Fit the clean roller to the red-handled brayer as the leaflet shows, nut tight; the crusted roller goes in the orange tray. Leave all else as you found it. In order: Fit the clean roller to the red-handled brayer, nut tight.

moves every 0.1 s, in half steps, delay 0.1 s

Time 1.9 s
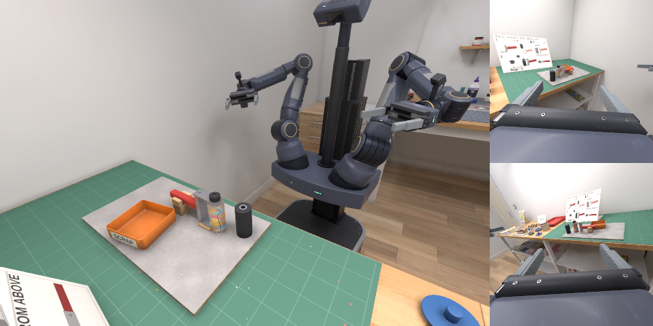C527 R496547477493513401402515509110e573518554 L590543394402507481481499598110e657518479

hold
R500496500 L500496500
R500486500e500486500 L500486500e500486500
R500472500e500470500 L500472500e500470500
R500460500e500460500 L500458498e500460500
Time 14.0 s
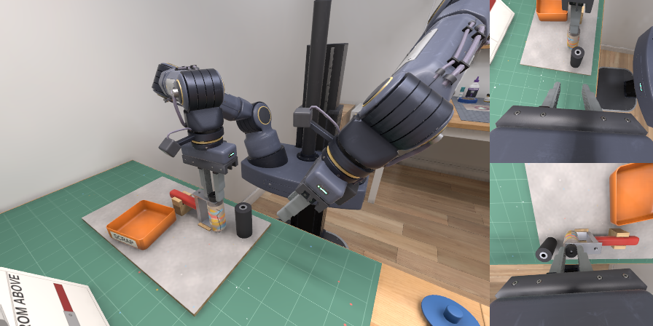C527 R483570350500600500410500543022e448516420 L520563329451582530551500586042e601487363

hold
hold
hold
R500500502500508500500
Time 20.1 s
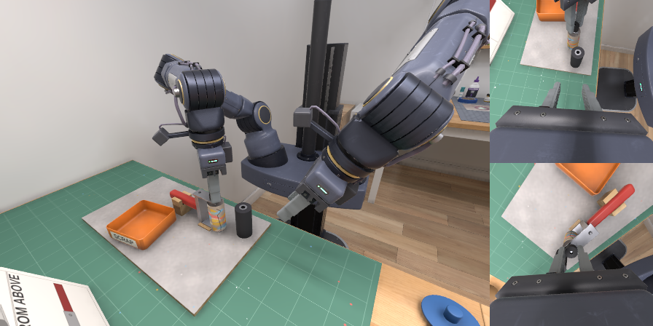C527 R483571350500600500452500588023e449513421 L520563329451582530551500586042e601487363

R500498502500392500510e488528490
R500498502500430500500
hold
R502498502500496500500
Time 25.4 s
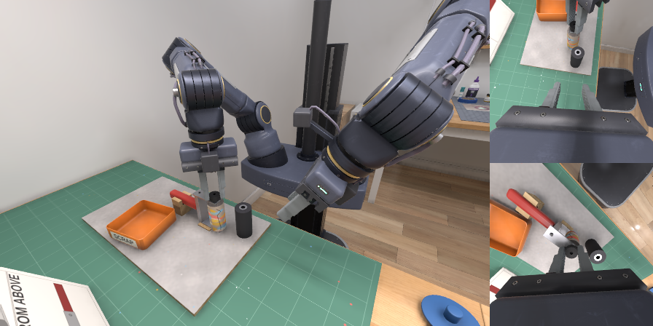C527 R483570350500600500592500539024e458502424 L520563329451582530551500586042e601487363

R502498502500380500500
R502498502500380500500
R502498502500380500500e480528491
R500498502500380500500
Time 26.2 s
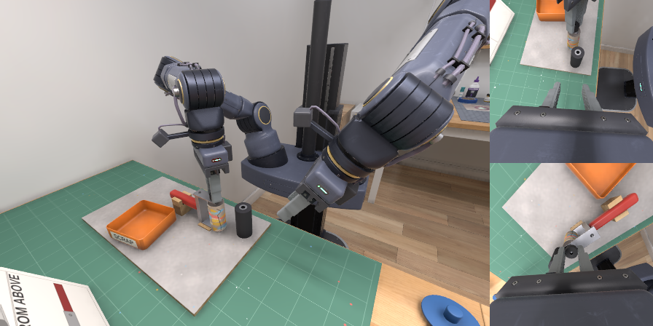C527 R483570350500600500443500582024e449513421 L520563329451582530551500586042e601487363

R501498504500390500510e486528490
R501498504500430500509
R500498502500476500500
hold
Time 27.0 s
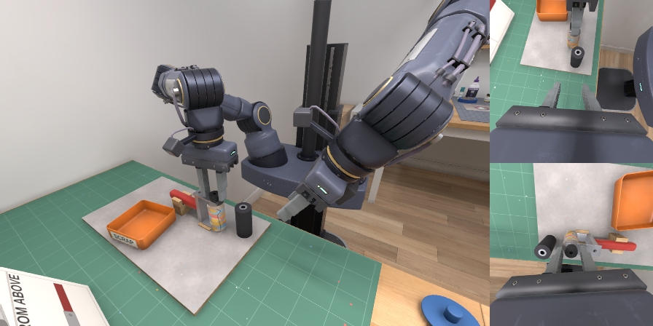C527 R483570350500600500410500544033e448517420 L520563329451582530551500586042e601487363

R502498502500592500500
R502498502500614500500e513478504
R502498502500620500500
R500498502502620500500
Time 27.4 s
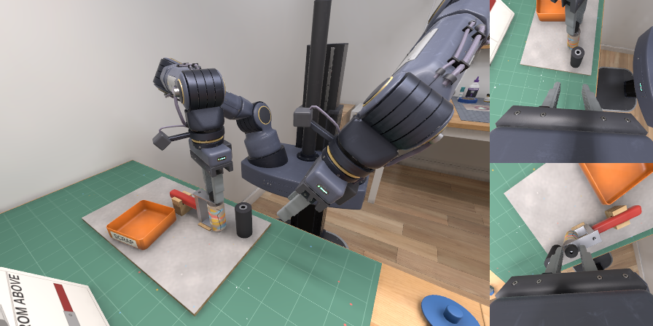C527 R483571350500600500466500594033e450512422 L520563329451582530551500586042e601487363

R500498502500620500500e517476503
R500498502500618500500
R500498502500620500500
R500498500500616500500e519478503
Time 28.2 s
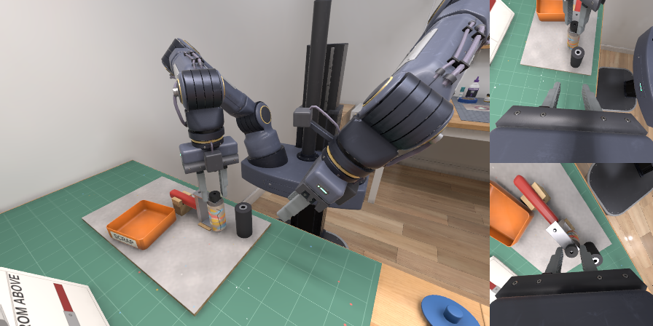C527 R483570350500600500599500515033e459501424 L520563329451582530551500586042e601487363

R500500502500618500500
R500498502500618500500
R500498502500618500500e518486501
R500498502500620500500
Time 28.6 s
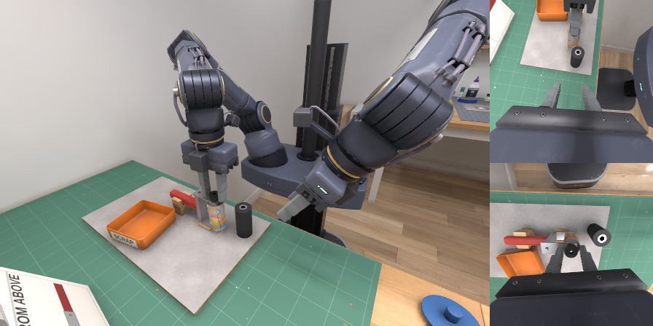C527 R483570350500600500574500433033e464496424 L520563329451582530551500586042e601487363

R500498502500618500500
R500498502500616500500
R500500502500620500500e520486501
R500498502500618500500
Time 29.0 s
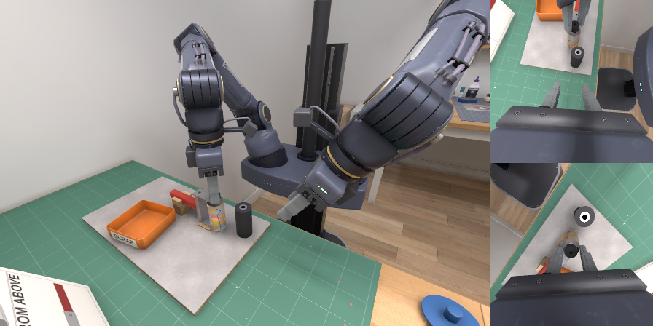C527 R483570350500600501495501400033e469492425 L520563329451582530551500586042e601487363

R502498502500618500500
R502498502500618500500
R500500502500610500467e520490501
R500498502498568502500
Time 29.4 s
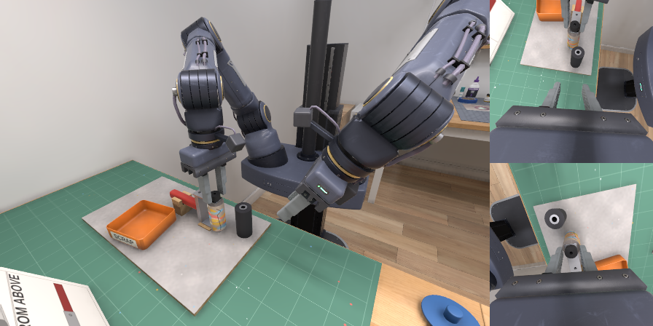C527 R483570350501600501421501439033e474489425 L520563329451582530551500586042e601487363

R500498502500524502500
hold
hold
hold
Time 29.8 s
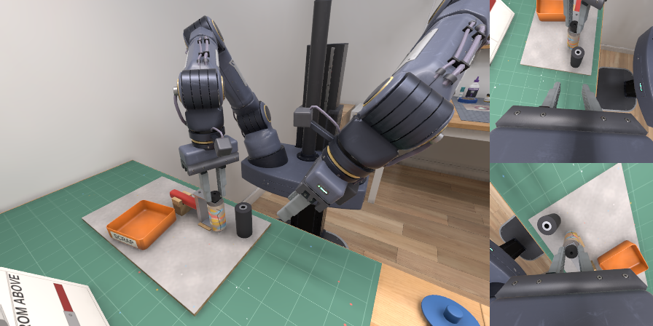C527 R483570350500600501415500448024e475489424 L520563329451582530551500586042e601487363

hold
hold
R501500504498452500500
R501500504498402500500
R498500502500382500500e469518499
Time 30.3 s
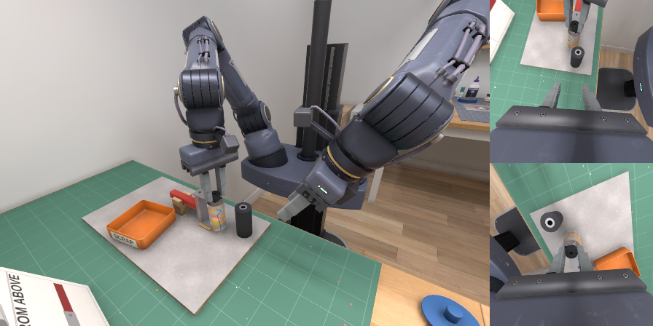C527 R483570350499600500439500421023e473490425 L520563329451582530551500586042e601487363

R498500500502382500500
R498500502500380498500
R500500502500384498500
R500500502500382500500e473520496
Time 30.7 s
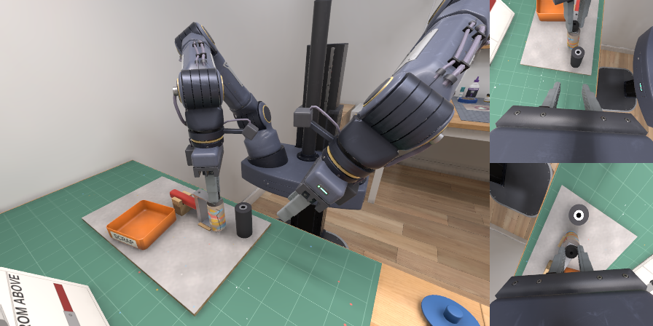C527 R483570350500600500522500402023e467493425 L520563329451582530551500586042e601487363

R500500502500384500500
R500500502498382500500
R500500500498380500500e475522496
R500498500500380500500
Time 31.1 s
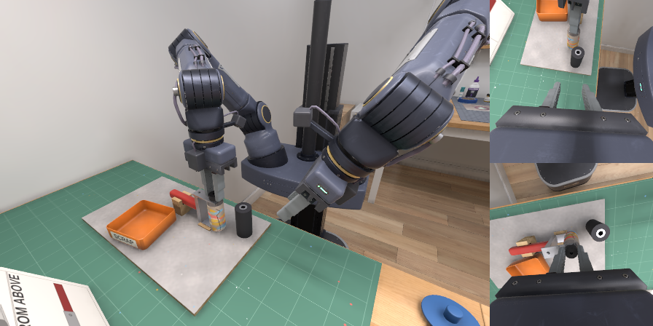C527 R483570350500600500589500454023e462497425 L520563329451582530551500586042e601487363

R500498500500380500500
R502500502500382500500e475526494
R502500502498382500500
R500498502500380500500
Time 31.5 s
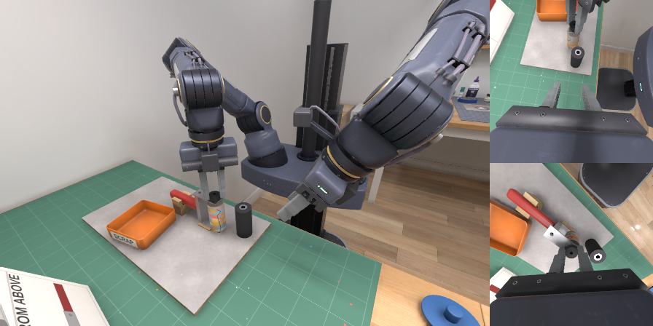C527 R483570350500600500592500539023e457502424 L520563329451582530551500586042e601487363

R500498502500380500500
R502498502500382500500e478530491
R502498502500380500500
R500498502500380500500
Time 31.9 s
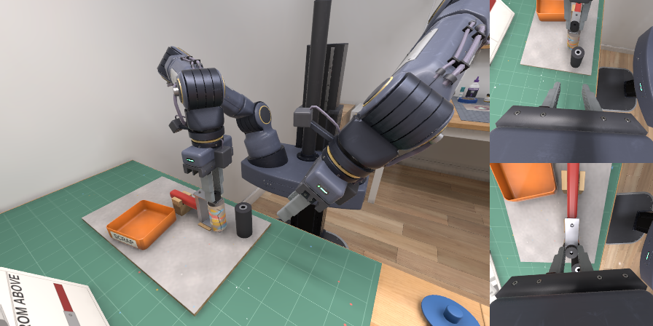C527 R483570350500600500527500596023e453508422 L520563329451582530551500586042e601487363

R500498502500382500500e483528493
R500500502500382500500
R500500502500380500500
R501500504500382500500e484530490
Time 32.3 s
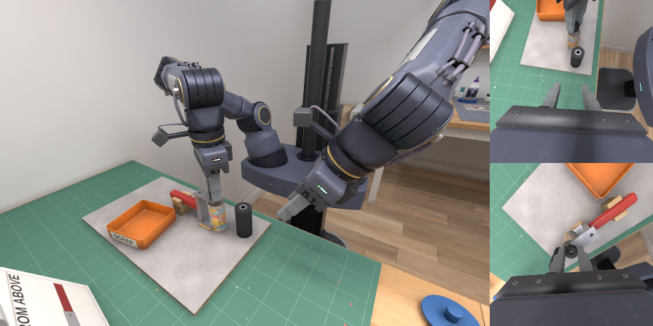C527 R483570350500600500442500582023e450513421 L520563329451582530551500586042e601487363

R501500504500392500510
R500500502500432500500
R500500502502474500500
hold
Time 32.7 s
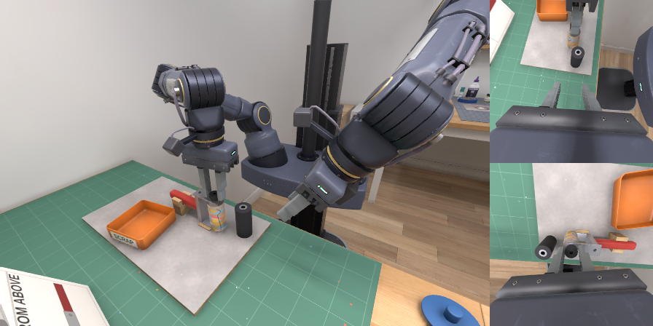C527 R483570350500600500409500542033e448517420 L520563329451582530551500586042e601487363

R500498502500508500500
R500498502500550500500
R502498502500594500500e509484505
R502498502500614500500
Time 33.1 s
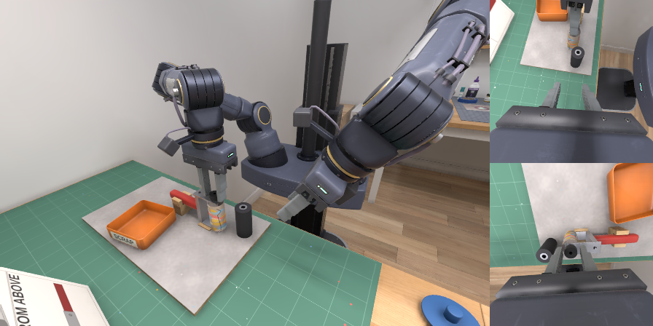C527 R483570350500600501430500571033e449514420 L520563329451582530551500586042e601487363

R500498502500618500500
R500498502500620500500e513476506
R500498502500618500500
R500498502500616500500
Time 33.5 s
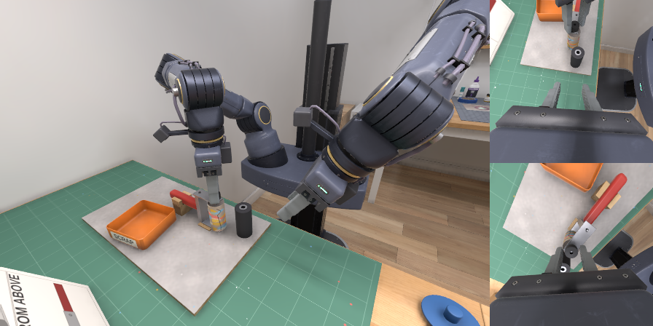C527 R483570350500600500510500599033e452509422 L520563329451582530551500586042e601487363

R500498502500616500500e517478503
R502498502500620500500
R500500502500620500500
R500498502500620500500e521478503
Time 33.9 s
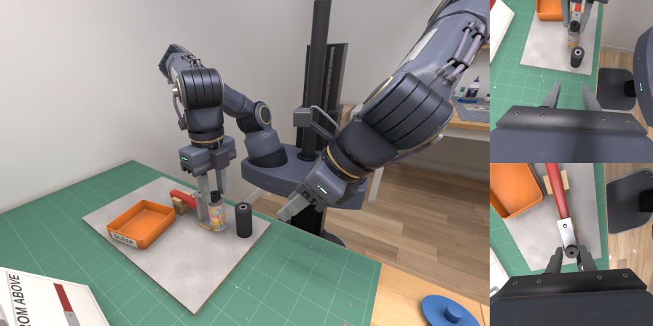C527 R483570350500600500583500556033e456503424 L520563329451582530551500586042e601487363

R500498502500620500500
R500498502500616500500
R502498502500616500500e520482501
R500498502500620500500
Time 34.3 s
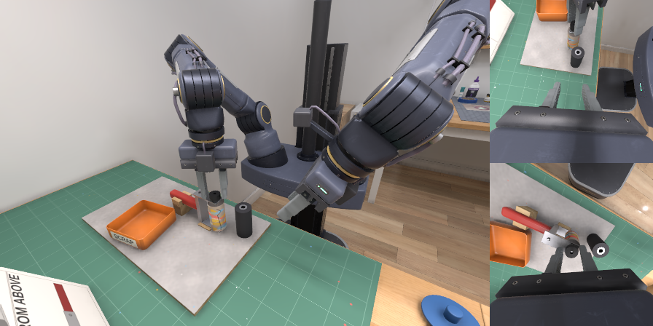C527 R483570350500600500596500471033e461498424 L520563329451582530551500586042e601487363

R500498502500618500500
R500498502500620500500
R500498502500616500500e518486499
R500500502500618500500
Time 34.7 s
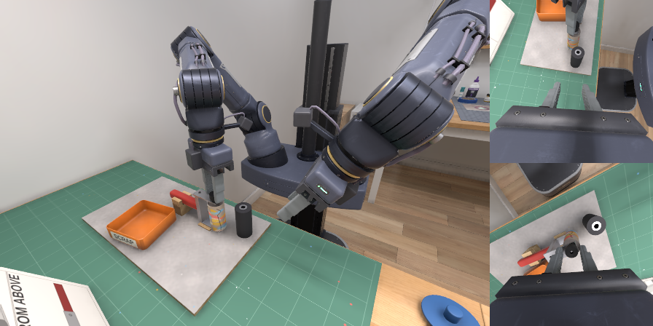C527 R483570350500600500539500408033e466494425 L520563329451582530551500586042e601487363

R500500502500620500500
R502498502500618500500
R500498502500616500500e520490499
R500498502500618500500
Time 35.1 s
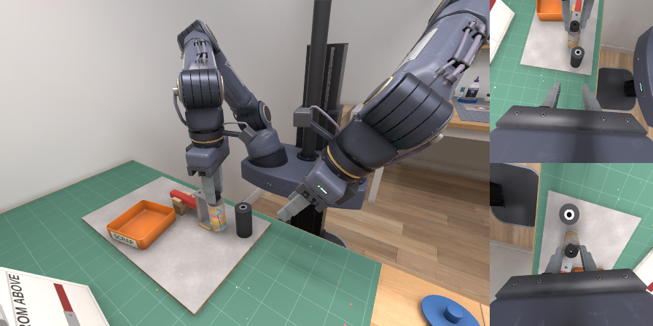C527 R483570350500600501453501412033e471491425 L520563329451582530551500586042e601487363

R500498502500610500467
R500498502498570500500
hold
R500498502500504500500
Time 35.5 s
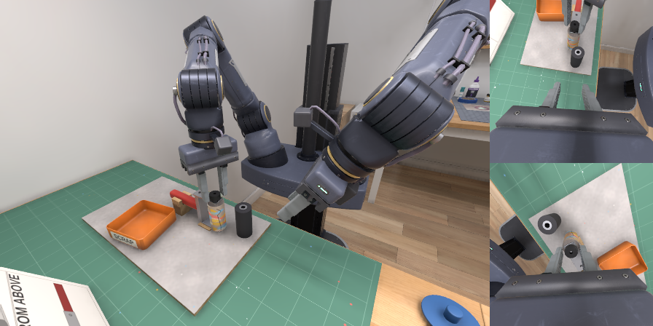C527 R483570350500600500415500448033e475489425 L520563329451582530551500586042e601487363

hold
R500500502
R500500502500490500500
R500498502500450500500
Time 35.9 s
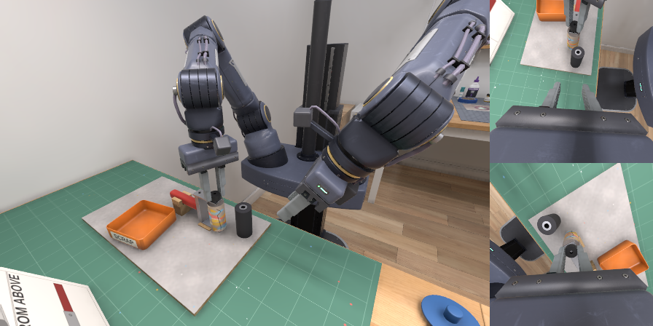C527 R483570350500600500416500446022e475489425 L520563329451582530551500586042e601487363

R500498502500406500500e475514498
R500498502500384500500
R500498502500382500500
R500498502500380500500
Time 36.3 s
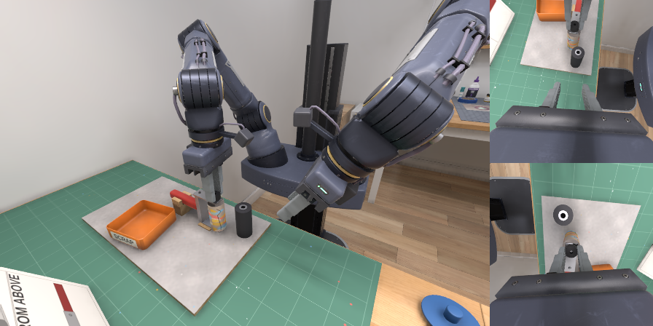C527 R483570350500600500478500403022e470492425 L520563329451582530551500586042e601487363

R500498502500378500500e471520497
R500498502500378500500
R500498502500378500500
R500498502500378500500
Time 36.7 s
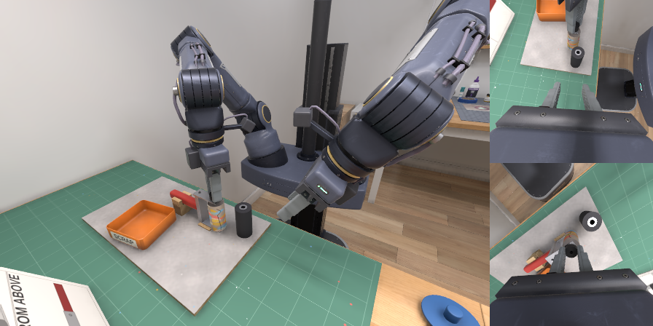C527 R483570350500600500563500422022e464495425 L520563329451582530551500586042e601487363

R500498502500382500500e475524496
R500498502500380500500
R500498502500380500500
R501498504500378500500e475524494
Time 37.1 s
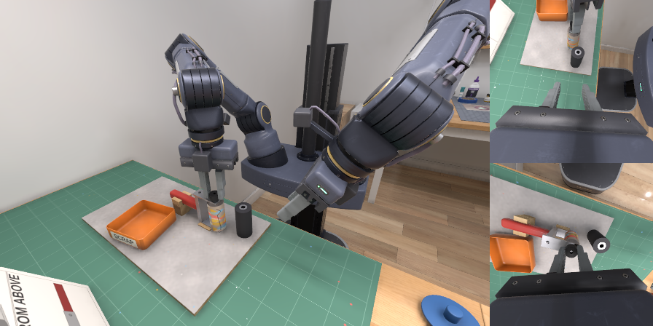C527 R483570350500600500600500500022e460500424 L520563329451582530551500586042e601487363

R501498504500380500500
R500498502500380500500
R500496502500378500500e479528493
R500496502498378500500
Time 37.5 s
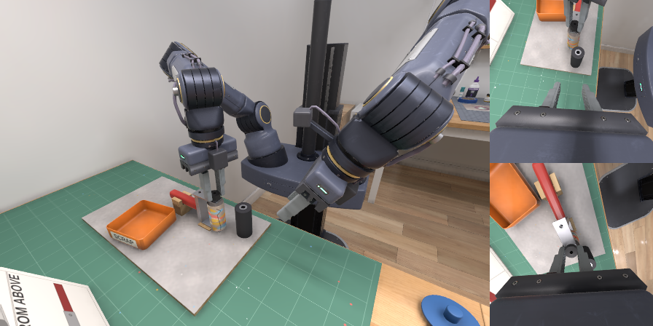C527 R483570350500600501562500579022e455505423 L520563329451582530551500586042e601487363

R500498502498382500500
R500498502500382500500e482530491
R500496502500382500500
R500498502500380500500
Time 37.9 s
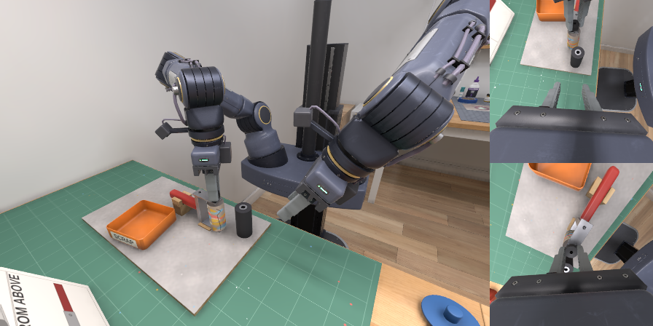C527 R483570350500600500479500598022e451511422 L520563329451582530551500586042e601487363

R500496502500378500500e484530490
R502490502500382500500
R500484502498386500500
R500488502498430500500
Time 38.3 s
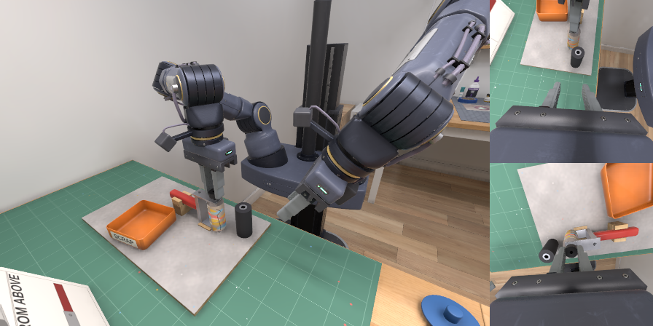C527 R483568350500600500411500546022e448515420 L520563329451582530551500586042e601487363

R500494502500476500500
hold
hold
hold
R500486502e500504498 L489500508
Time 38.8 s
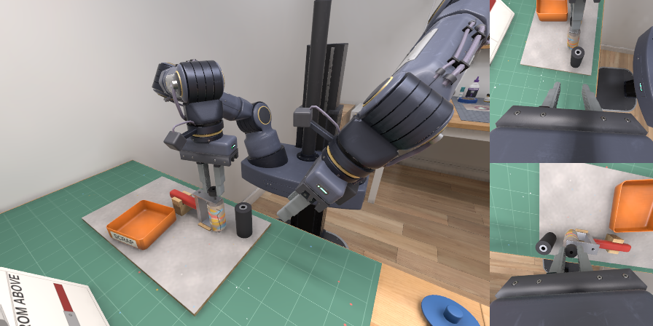C527 R483567350500600500407500536022e448516420 L520563329451582530551500586042e601487363

R497474507 L474500516500502500500
R487472518500506500500 L453498532500504500500
R473476535500512500500 L432498544500504500500
R458498552500522500500 L415500552500504500500
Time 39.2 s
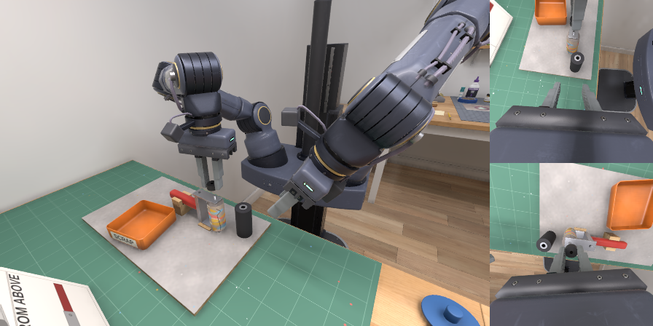C527 R481563353500600500408500539022e447513424 L512563333452582531553499585042e596487362

R448522563500532500500 L410500555498506502500
R441534573500536500500e465496583 L408500558498506502500
R438538577500536500500 L408500558500506500500
R436540579500536500500 L412500555500506500500
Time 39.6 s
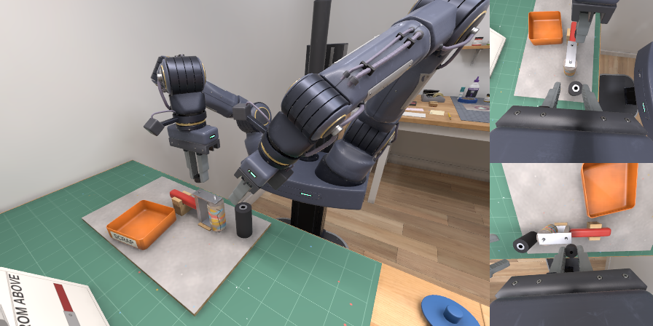C527 R469567367500600500419500559022e441511442 L493563345453582532556500583042e584489361

R438540577502534500500 L423502547
R438538577502534500500e492496584 L449504533500502502500
R439538575500534500500e495498582 L473508519
R448538565500532500500e499498569 L491506508
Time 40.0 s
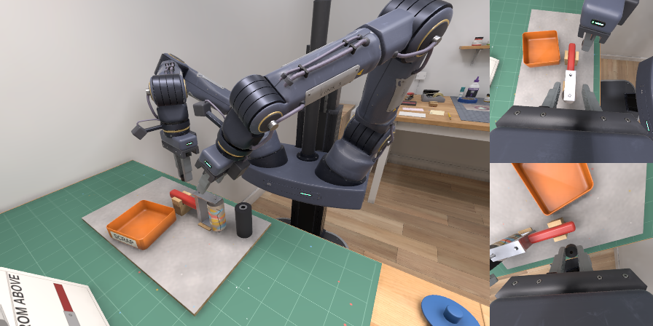C527 R455576383500600500437500578022e439510461 L478564353454582534559500581042e575491361

R458542552500526500500e500502551
R475550531500514502500e494514523
R490556516500506502500
R499546506
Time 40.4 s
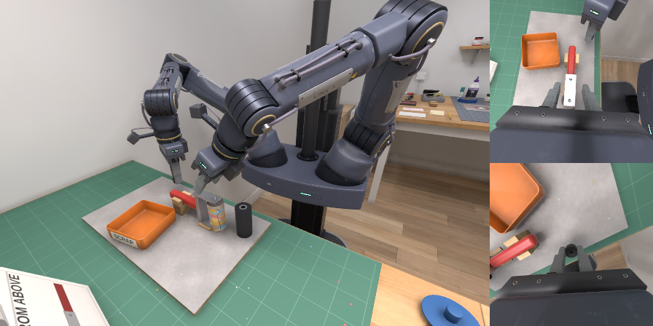C527 R447587393500600500450500587022e438512468 L478565354453582534559500581042e574492361

R502530502
R502514500
R502502500500500500522
hold
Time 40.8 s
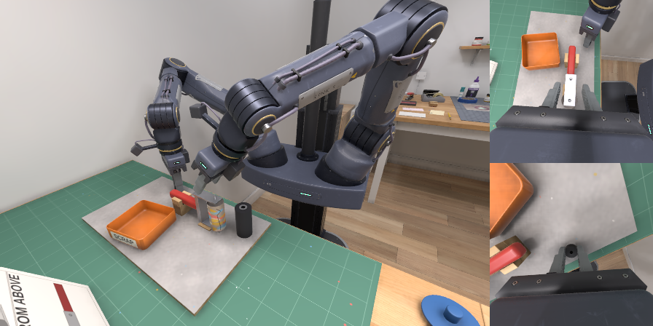C527 R447593393500600500450500587022e437514468 L478565354453582534559500581042e574491361

hold
hold
hold
R502498502
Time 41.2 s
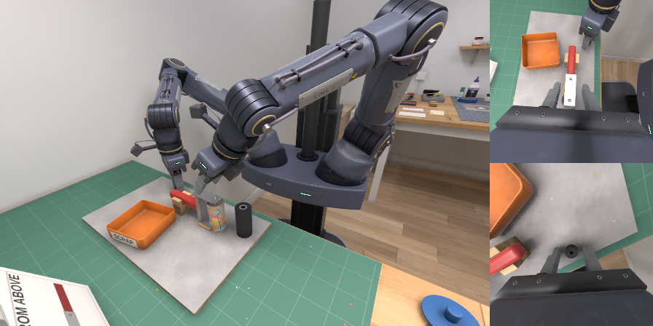C527 R447593393500600500451500587044e437514468 L478565354453582534559500581042e574492361

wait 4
R504498499 L502498500
L504498499
hold
hold
hold
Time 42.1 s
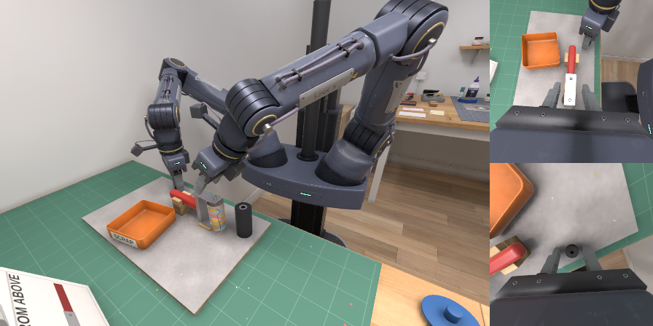C527 R447593393500600500450500587044e437514468 L478565354453582534559500581042e574491361

L500508502
L498520502
L496532503498498500500
L496534503498496500500
L501530504
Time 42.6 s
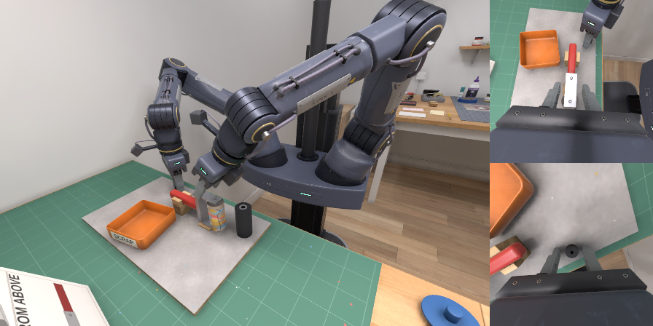C527 R447593393500600500451500587044e437514468 L477570354453582533558500582042e573493360

L502524502
L502512500
hold
hold
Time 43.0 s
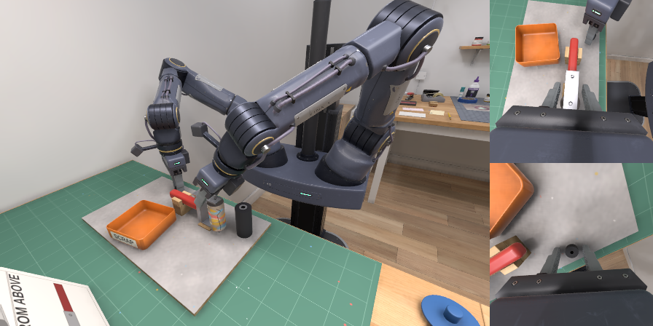C527 R447593393500600500451500587044e437514468 L477575354453582533557500582042e572494359

L502498502500500500460
L502498502500500500460
L502498500500500500460
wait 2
L502498502500500500473
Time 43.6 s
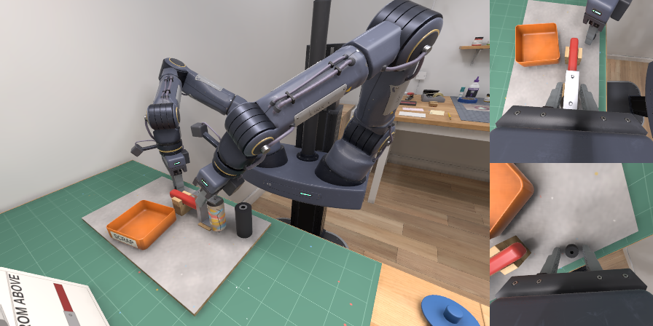C527 R447593393500600500451500587044e437514468 L477574354453582533557500582025e572494359

hold
hold
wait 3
R502486500 L502486500
R504468499 L504474499
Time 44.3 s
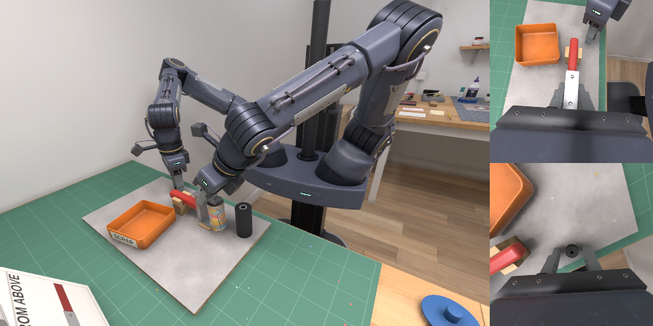C527 R447592393500600500450500587044e437513468 L477574354453582533557500582025e572494360

R511444492 L508462499
R519428481498500502504e514474490 L513460494
R533434466496504511500e518470475 L531470481
R545448450491508522500e523466456 L551482465
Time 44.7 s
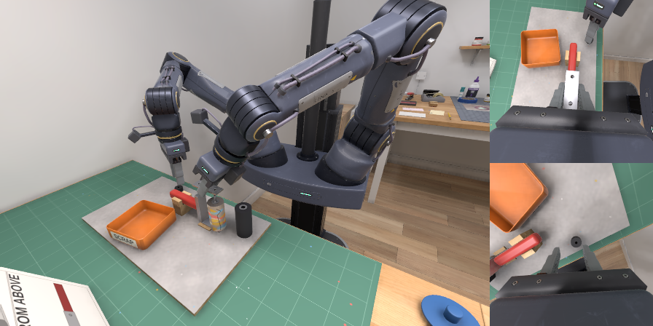C527 R451579388497600498452500587048e441507465 L480566352453582532557500582025e576491361

R555458438488510528500e526468437 L571490452
R561458429486512529500e528472422 L584492444
R565458427486512529500e530478412 L592494440
R567458426486512529500e537484403 L595494438
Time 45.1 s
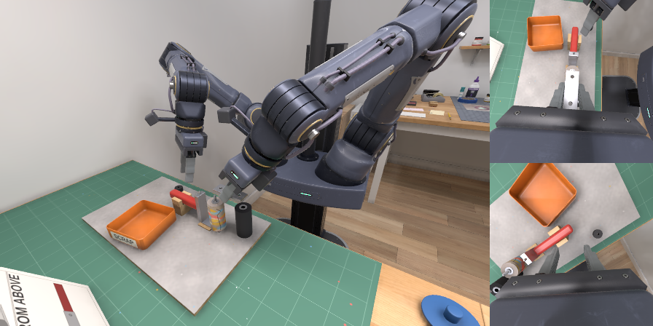C527 R463570374475597491459498591048e447501450 L496565341453582533557500582025e587489360

R567456426488512528500e542490400 L593494438
R565456428488510528500e548494399 L589494439
R562460433486510529500e555496404 L586494441
R557468440486510529500e558500411 L579494449
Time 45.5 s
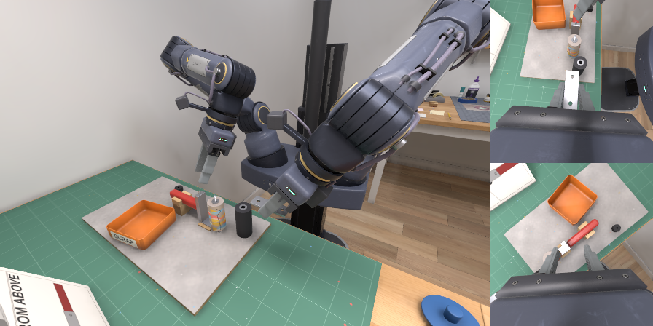C527 R477561358455588486468499595048e457499428 L516564327453582533557500582025e597489359

R543494454491508520500 L557496464
R531520469495504509500 L535496478
R514532486 L515498491
R504528497
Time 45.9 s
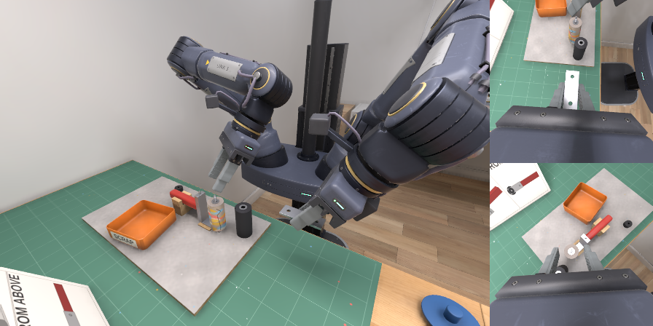C527 R484564350446583485472499596048e464502417 L524563321453582533557500582025e600490359

R500516502
hold
hold
hold
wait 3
